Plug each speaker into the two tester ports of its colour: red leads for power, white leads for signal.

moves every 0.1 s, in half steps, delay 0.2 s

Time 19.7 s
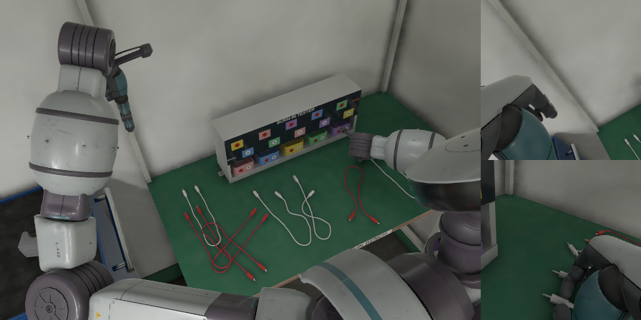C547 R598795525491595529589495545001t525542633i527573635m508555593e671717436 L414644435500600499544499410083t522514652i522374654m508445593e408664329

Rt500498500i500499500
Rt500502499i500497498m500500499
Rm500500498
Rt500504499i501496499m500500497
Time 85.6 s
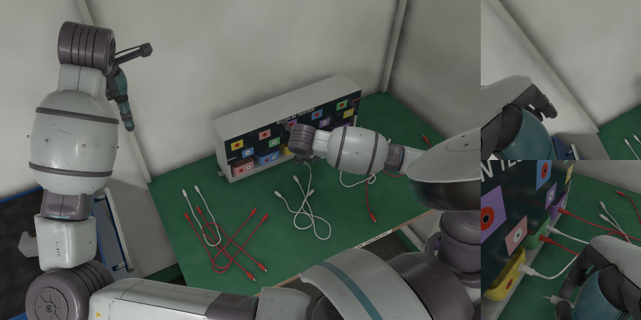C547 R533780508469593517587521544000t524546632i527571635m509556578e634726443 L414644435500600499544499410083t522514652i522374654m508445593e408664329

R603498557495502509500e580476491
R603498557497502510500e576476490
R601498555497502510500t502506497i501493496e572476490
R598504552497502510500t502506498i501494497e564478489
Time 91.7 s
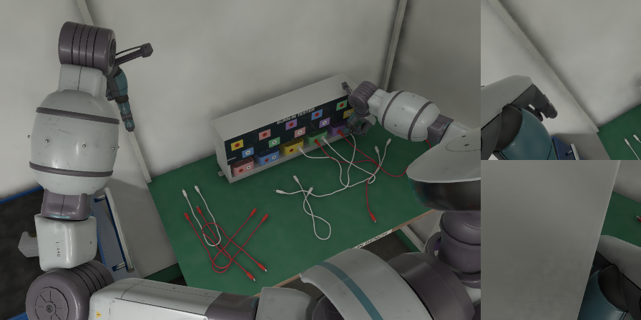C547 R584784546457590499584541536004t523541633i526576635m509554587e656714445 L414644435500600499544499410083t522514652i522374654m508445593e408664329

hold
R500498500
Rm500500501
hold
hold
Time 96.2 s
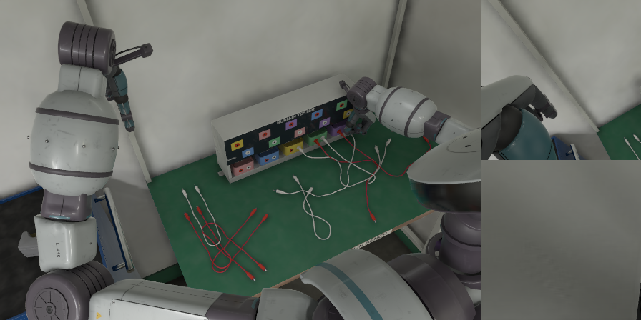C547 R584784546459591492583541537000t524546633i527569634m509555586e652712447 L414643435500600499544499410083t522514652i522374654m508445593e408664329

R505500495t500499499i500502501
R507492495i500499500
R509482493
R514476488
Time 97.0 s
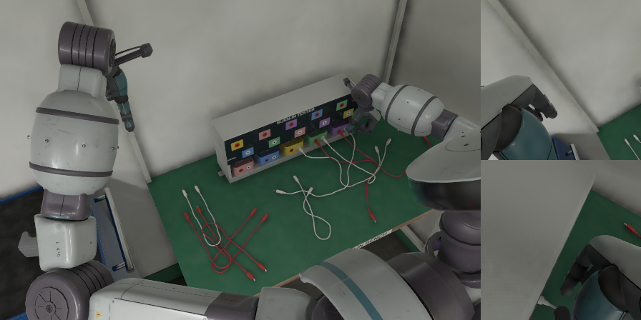C547 R588778542460591493584540536007t524539633i526578635m509554592e658711446 L414644436500600499544499410083t522514652i522374654m508445593e408664329

R543490450519532480500
R543506452522538475500
R540522459522538471500
R537536465518532472500
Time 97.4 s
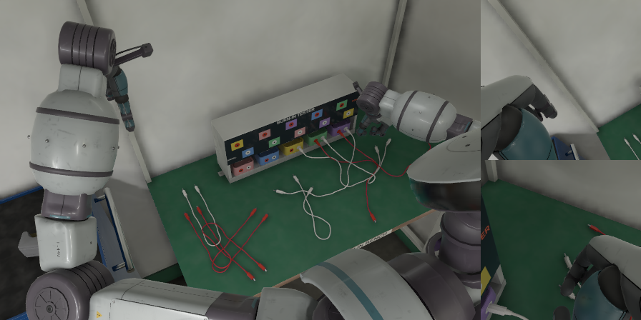C547 R598774533471595511594526523007t524539633i526578635m509554593e670710441 L415644435500600499544499410083t522514652i522374654m508445593e408664329

R530546470513526478500
R526550475508518485500
R521542483505510491500
R514532488
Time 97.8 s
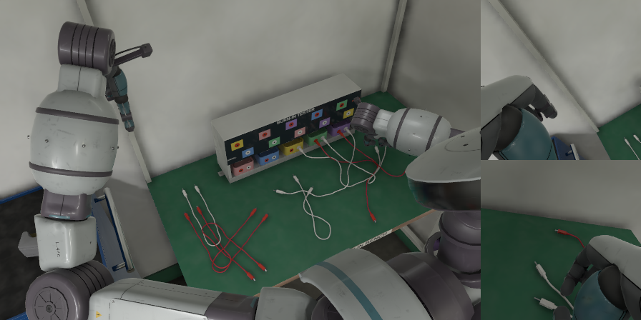C547 R606782526492596528600508504007t524539633i526578635m509554593e670715438 L414644435500600499544499410083t522514652i522374654m508445593e408664329

R507518493500502498500
R503508496
hold
hold
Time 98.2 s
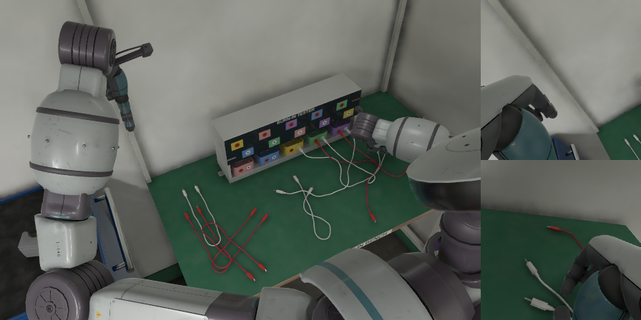C547 R609787524495596529600504501007t524539633i526578635m509554593e670718436 L414644435500600499544499410083t522514652i522374654m508445593e408664329

hold
R501506510e495494507
R499512520
R500520528500500498500
R500526530500498498500
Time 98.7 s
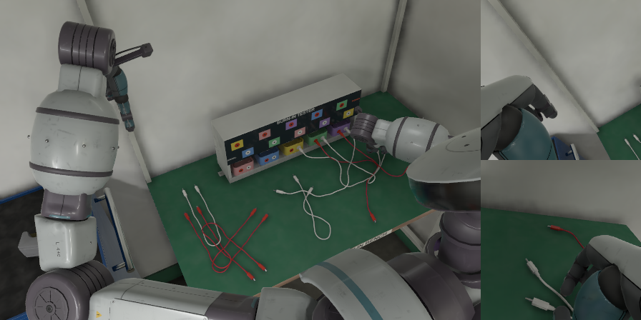C547 R609788525496596529600504501007t524539633i526578635m509554593e669718436 L414644435500600499544499410083t522514652i522374654m508445593e408664329

R499528524
R500522512
R499516504
R500510500
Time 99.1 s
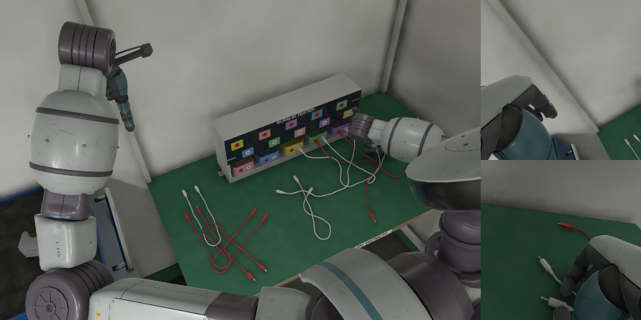C547 R609793530496596529600503502007t524539633i526578635m509554593e665719438 L414644436500600499544499410083t522514652i522374654m508445593e408664329

R500506500
hold
hold
hold
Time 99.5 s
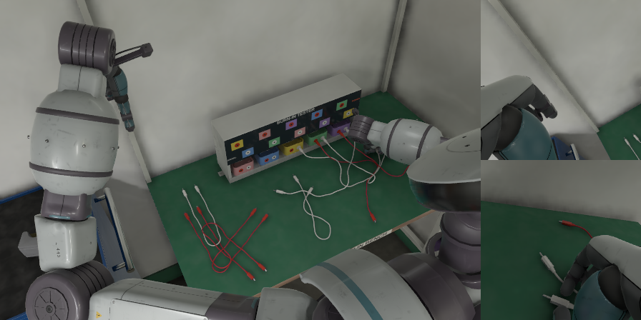C547 R609795531496596529600503502007t524539633i526578635m509554593e664720437 L414644435500600499544499410083t522514652i522374654m508445593e408664329

Rt500501500i500499500
R500504500t500504500i501496500
hold
Rt500504500i501496500
Ri500496500
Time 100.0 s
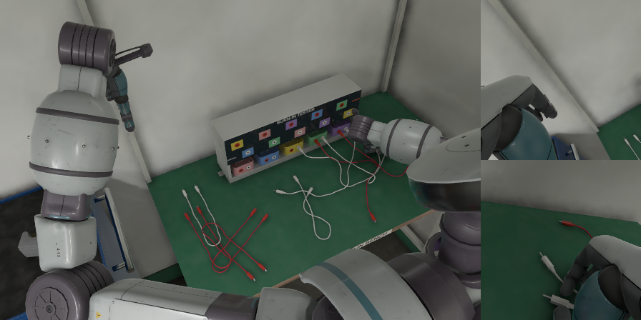C547 R609795531496596529600503502005t524540633i526577635m509554593e664720437 L414644435500600499544499410083t522514652i522374654m508445593e408664329

Rt500503500i500496500
Ri500496500
Rt500503500i501496500
Rt500499500i500500501
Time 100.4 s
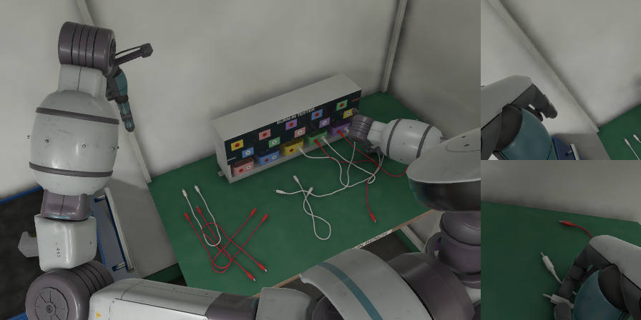C547 R609795531496596529600503502000t524544633i527573635m509554593e664720437 L414644435500600499544499410083t522514652i522374654m508445593e408664329

Rt501505497i501494497m500500499
Rt501512494i502488494m500500496
Rt502516492i503484491
Rm500500496
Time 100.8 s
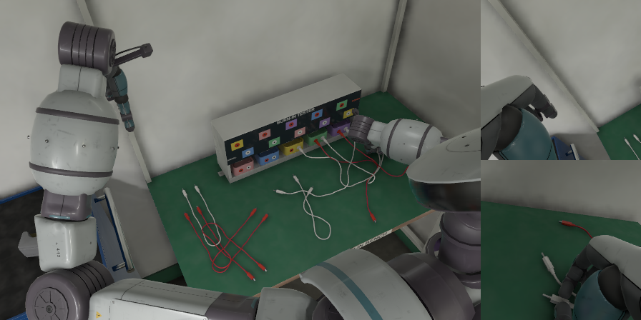C547 R609795531496596529600503502000t525545633i527571635m509554592e664720437 L414644435500600499544499410083t522514652i522374654m508445593e408664329

Rt502515493m500500496
Rt502515492m500500496
Rm500500496
Rt502515492i503484491m500500496
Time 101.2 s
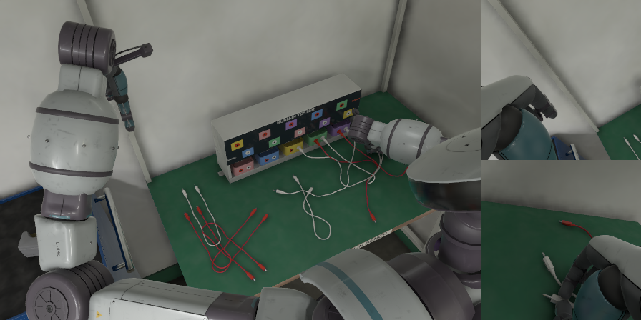C547 R609795531496596529600503502000t525547632i527570635m509554587e664720437 L414644435500600499544499410083t522514652i522374654m508445593e408664329

hold
Rm500500497
hold
Rm500501498
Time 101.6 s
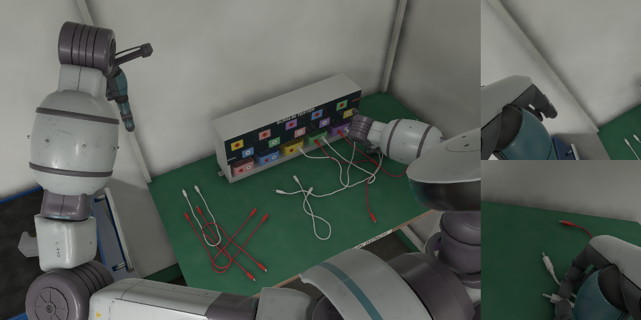C547 R609795531496596529600503502000t525547632i529570635m509554582e664720437 L414644435500600499544499410083t522514652i522374654m508445593e408664329

hold
R500502500
R500500500
R500496500
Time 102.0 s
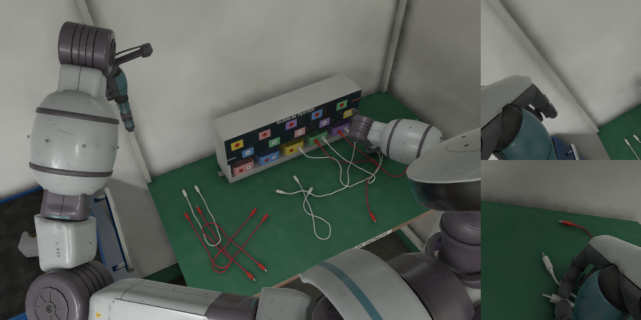C547 R609795531496596529600503502000t525547632i529570635m509555579e664720437 L414644435500600499544499410083t522514652i522374654m508445593e408664329

R498488502t502514493i501486492m500501499
R494476503t501510495i500489494m500501498
R485458506499496504500t501507497i500493497
R479444509499492508500e515476510
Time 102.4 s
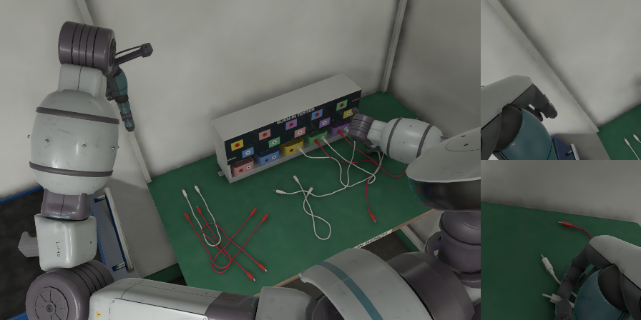C547 R608793531496596529600503502000t524547632i528570635m509556579e664720438 L414644435500600499544499410083t522514652i522374654m508445593e408664329

R474426513498486512500e525466512
R470414514497480518500t501508496i501492495m500500501e531464508
R470408514496472526500e540462502
R468412516494468529500e545462498
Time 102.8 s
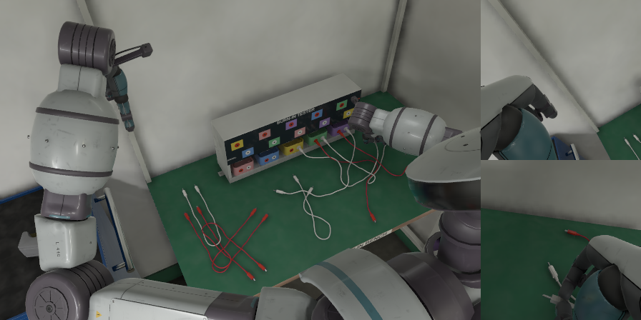C547 R603780533488595528599510509000t524547633i527570635m509556578e667715440 L414644435500600499544499410083t522514652i522374654m508445593e408664329

R468432516492468529500t502510496i502490495e535468499
R465458517492470527500t502511495i502488494
R467482518493476523500t502513494i503487493
R471498516494482517500t502514492i503485491
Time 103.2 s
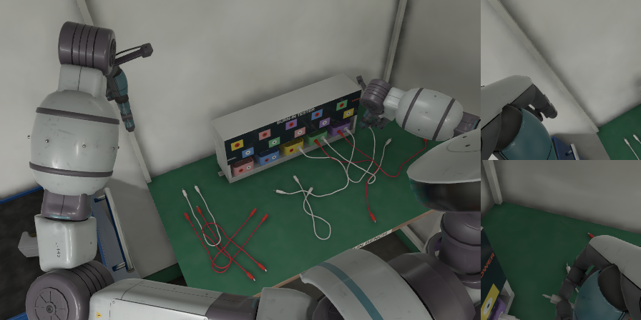C547 R595764536464592519591529529000t524547633i527570635m509556578e674708440 L415644435500600499544499410083t522514652i522374654m508445593e408664329

R476510511497488510500t502516491i503484490
R485512506499494506500t502515492i500486492
R492508503t502513493i499488493
R498504500t503509495i501491495m500500499
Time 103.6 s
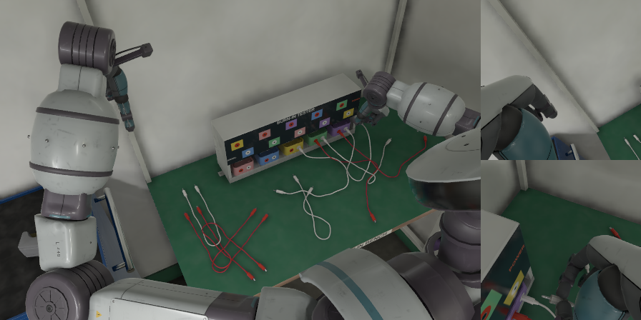C547 R589763538453588510583540538000t523547633i530569635m509556578e674707441 L414644436500600499544499410083t522514652i522374654m508445593e408664329

Rt502507496i501493496
hold
Ri501493496
hold
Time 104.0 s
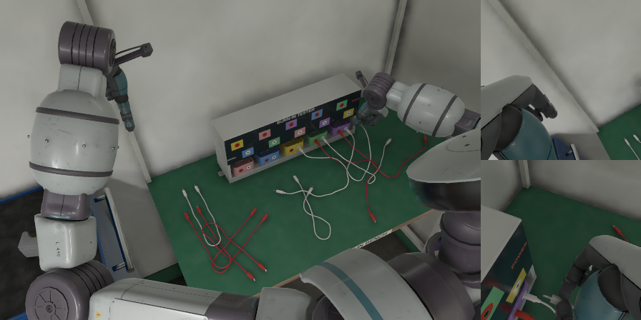C547 R589764538452587510583541539000t524547633i527570636m509556578e673708440 L414644435500600499544499410083t522514652i522374654m508445593e408664329

R500500502
R494500511496504497500
R487498522494506497500
R479498531494508497500t502508496i501492496m500500501
R481498534494508497500i501493496
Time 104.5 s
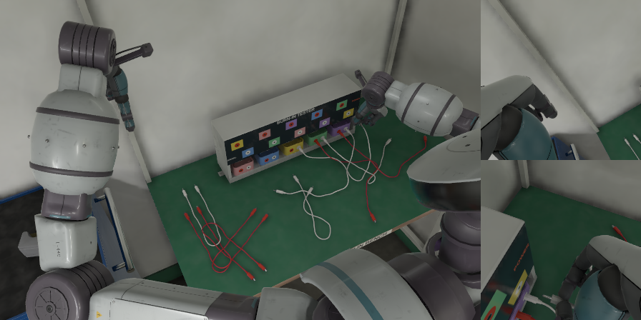C547 R588764540453588510584541537000t524547633i527570636m509556578e672708441 L415643435500600499544499410083t522514652i522374654m508445593e408664329

R484500528i501492496
R491500521t502507497i501493496
R496500514
R497498510
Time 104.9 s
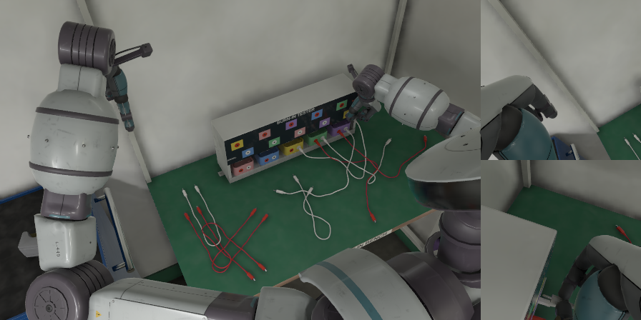C547 R584764546455589508586541532000t524547633i527570636m509556578e662708446 L414644436500600499544499410083t522514652i522374654m508445593e408664329

R497500508
R497502506
Rt502509495i502491495
Rt502511494i502490494
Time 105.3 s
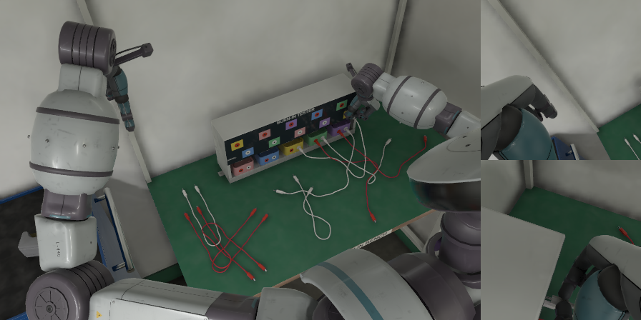C547 R584764548455589509586540532000t524546633i527570636m509556578e660708447 L414644435500600499544499410083t522514652i522374654m508445593e408664329

Rt503513494i503488493
Rt503514493i503486492
Rt504516491i503484490
Rt503516491
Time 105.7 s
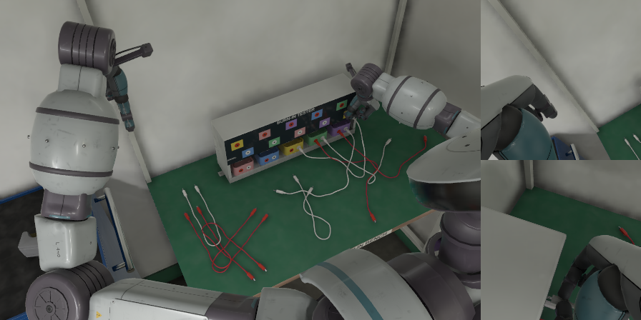C547 R584764548455589509586540532000t524547633i529570636m509556578e660708447 L414644435500600499544499410083t522514652i522374654m508445593e408664329

R497500504t503517491i502483490
R499500504t503515492i503485492
Rt503516492i503484491
R499500506t504517491
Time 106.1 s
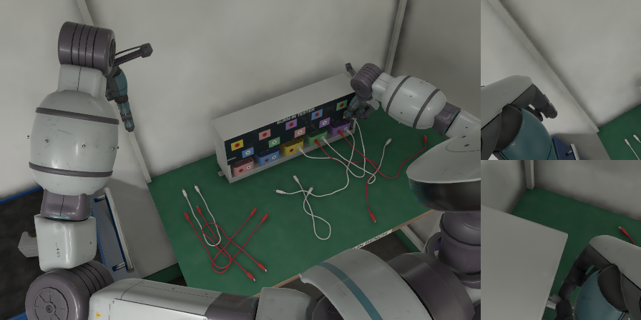C547 R583764548455589509586540532000t524547633i527570636m509556578e660708447 L414644435500600499544499410083t522514652i522374654m508445593e408664329

R497498510i502483490
R494498511
R492498513
R492500513
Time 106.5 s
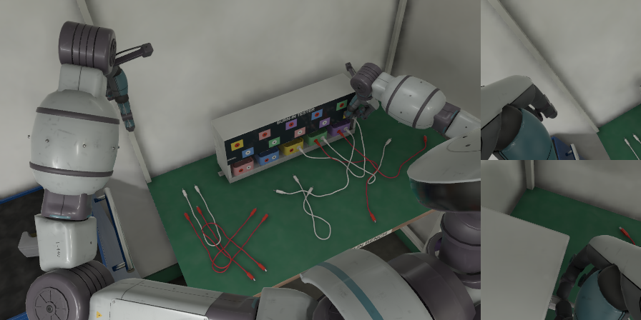C547 R583764549455589509586540532000t524547633i529570636m509556578e659708447 L415644435500600499544499410083t522514652i522374654m508445593e408664329

R492500515
R492500517
R492500517
hold
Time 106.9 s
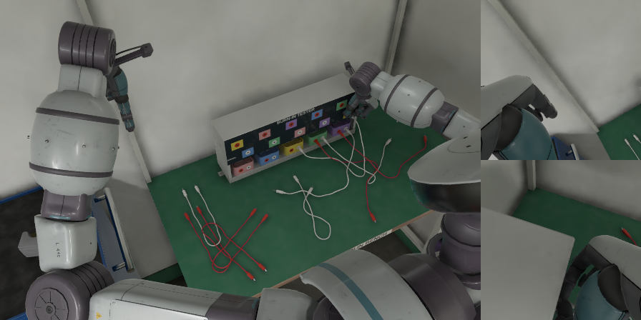C547 R583764550455589509586540532000t523547633i528570636m509556578e657708448 L415643435500600499544499410083t522514652i522374654m508445593e408664329

hold
hold
R494500511t503512493i501487492
Rt501504498i500495498
R497502508t501500500i501500500e497492506
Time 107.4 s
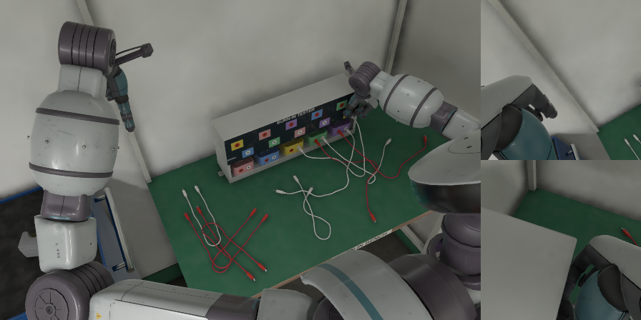C547 R582764550455589509586540532000t522548633i528570636m509556578e657708448 L415643435500600499544499410083t522514652i522374654m508445593e408664329

R497500504t501499500i501501500e499492506
R498502500
R501502496t501498500i501501499
R503496496t500496500i500503500
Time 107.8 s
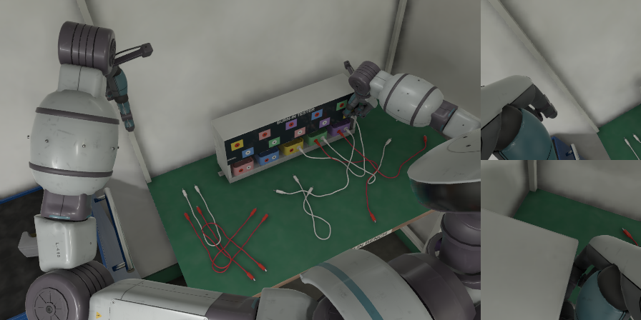C547 R582763551455589509586540532000t521547633i528571637m509556578e657707449 L414643435500600499544499410083t522514652i522374654m508445593e408664329

R505492495t501492501i499507500m500499504
R509484491m500498508
R510476487t502496500i499503499m500498509
R505470477500496498500m500500509
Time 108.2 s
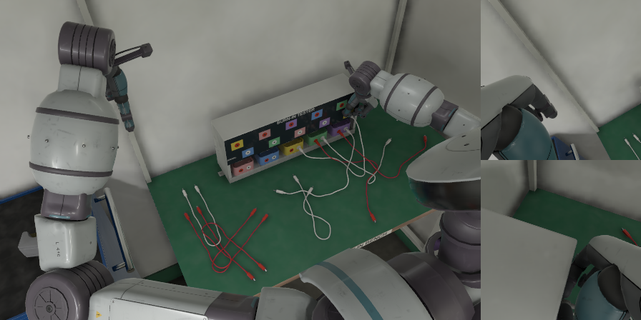C547 R583763550455589509586540532003t522542633i528575636m509556580e658707448 L414644435500600499544499410083t522514652i522374654m508445593e408664329

R495468465501492496500t501500500
R479472451501488494500i499500500m500501504
R460476438503482492500
R437486429505476491500e506502499
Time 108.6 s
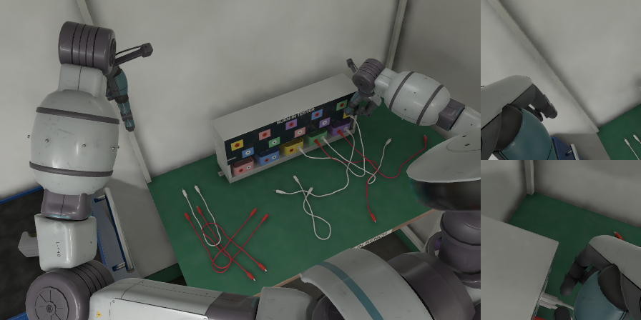C547 R584757545456589508585539534008t524538633i527578635m509554591e663706447 L414644435500600499544499410083t522514652i522374654m508445593e408664329

R422494424507472491500e494504501
R412502421507468491500e482510501
R408502420507468491500e473514502
R406510418507468491500e467518503
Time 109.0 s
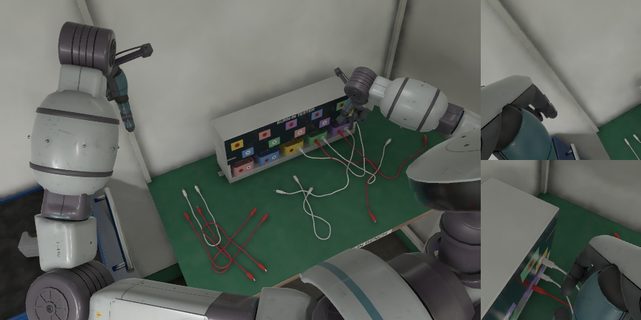C547 R572754531461592506581532549008t524539633i526578635m509555592e664707446 L414644435500600499544499410083t522514652i522374654m508445593e408664329

R406514418509468491500e463520505
R406510420511468491500e461518505
R408514420511468493500e459520504
R408516420511468493500e455520502
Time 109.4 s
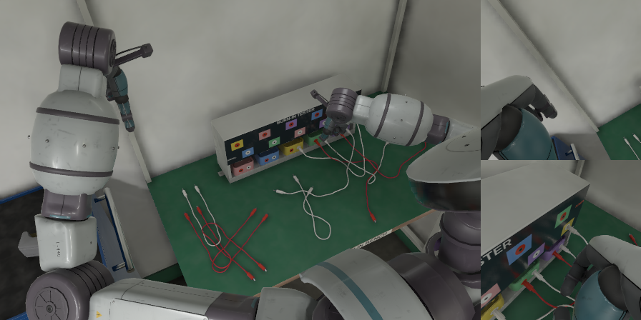C547 R553756514466594504569522569008t524539633i526578635m509555592e657710447 L414644435500600499544499410083t522514652i522374654m508445593e408664329

R412520423511470495500e453520502
R419526430510474497500e458520498
R430540438508476497500
R444552452506480497500
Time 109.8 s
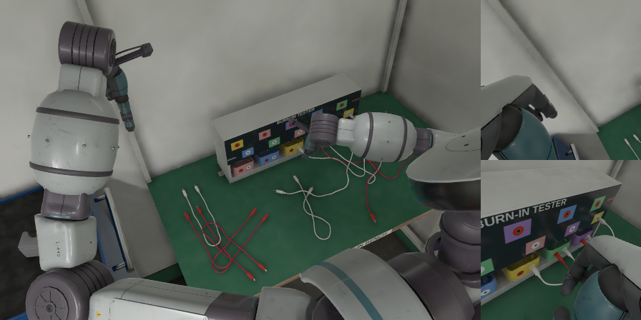C547 R534759498470595505553512584008t524539633i526578635m509555592e648714448 L414643435500600499544499410083t522514652i522374654m508445593e408664329

R459562464506484499500
R471574474504488501500e488528484
R482580481504492501500e492526485
R488570488502494500500e494522485
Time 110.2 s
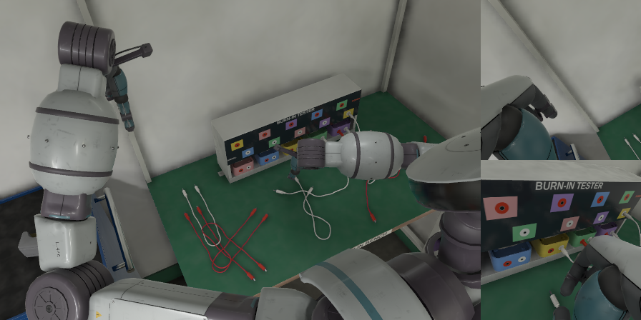C547 R522767488472596506541507591008t524539633i526578635m509555592e641720446 L414644435500600499544499410083t522514652i522374654m508445593e408664329

R491558491502496500500e494520485
R495540495
R497526495502498500500
R498512498
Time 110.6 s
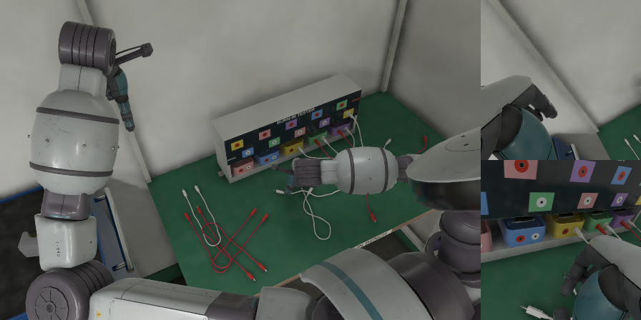C547 R518784484472596506535504594008t524539633i526578635m509555593e639725443 L414643435500600499544499410083t522514652i522374654m508445593e408664329

hold
hold
hold
R492504503
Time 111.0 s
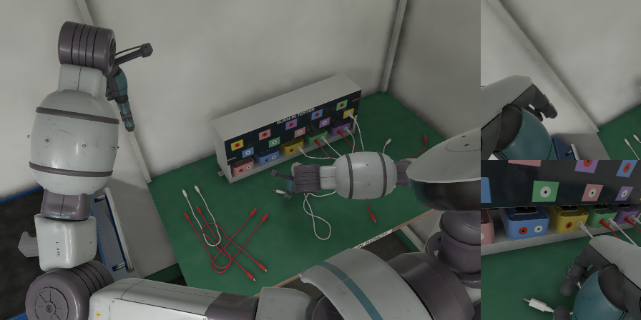C547 R518788483472596507534503594008t524539633i526578635m509555593e638726442 L414644435500600499544499410083t522514652i522374654m508445593e408664329

R481510505500502502500
R471518508
R467526507
R475526507500502500500
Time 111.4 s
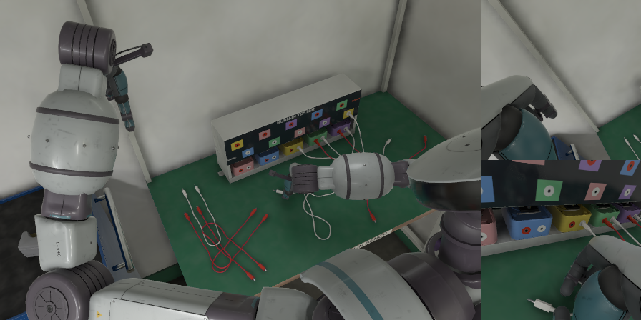C547 R515789484471596507535504594008t524539633i526578635m509555593e637727441 L414644435500600499544499410083t522514652i522374654m508445593e408664329

R488524502
R498516502
R500510500e500498502
R500504500
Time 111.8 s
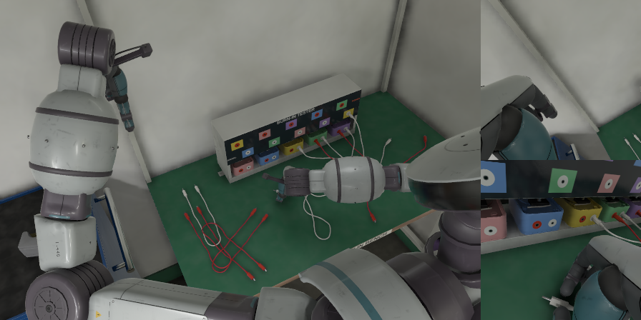C547 R511794485472596507536504593008t524539633i526578635m509555593e631729440 L414644435500600499544499410083t522514652i522374654m508445593e408664329

hold
hold
R500502500t500503500i500497500
Rt500505500i500495500
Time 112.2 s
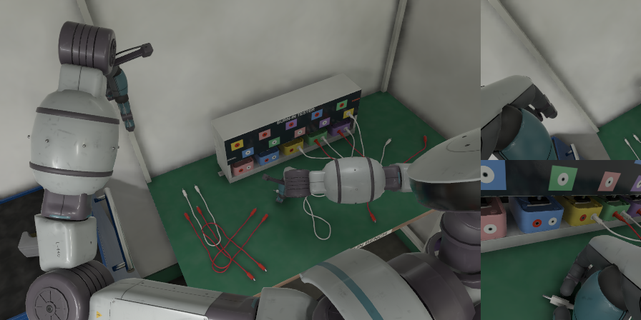C547 R511795485471596507536504593007t524539633i526578635m509555593e631729440 L414644435500600499544499410083t522514652i522374654m508445593e408664329

hold
R500500500t500503500i501495500
Rt500503500i501495500
Ri501495500
